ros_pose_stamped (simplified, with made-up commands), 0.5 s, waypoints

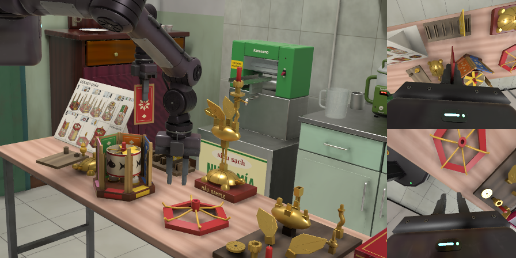R 460 -280 931, 0 0 -100, 93 -37 0, 26. L 484 256 1035, 1 -2 -100, 23 -97 2, 4. Base. Camera 129 -1418 1392, 30 92 -26, 95 -30 4
right_pose: {position: {x: 0.4601, y: -0.2801, z: 0.9313}, orientation: {x: -0.826, y: -0.563, z: -0.001, w: 0.002}}
right_gripper: {position: 0.0261}
left_pose: {position: {x: 0.4844, y: 0.2561, z: 1.0353}, orientation: {x: 0.993, y: 0.114, z: 0.002, w: 0.012}}
left_gripper: {position: 0.0037}
base: {forward: 0.0000, left: 0.0000, turn_left: 0.000}

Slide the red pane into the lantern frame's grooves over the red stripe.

right_pose: {position: {x: 0.4600, y: -0.2804, z: 0.9313}, orientation: {x: -0.826, y: -0.563, z: -0.001, w: 0.001}}
left_pose: {position: {x: 0.3874, y: 0.0890, z: 1.0571}, orientation: {x: 0.996, y: -0.086, z: -0.001, w: 0.003}}
left_gripper: {position: 0.0000}
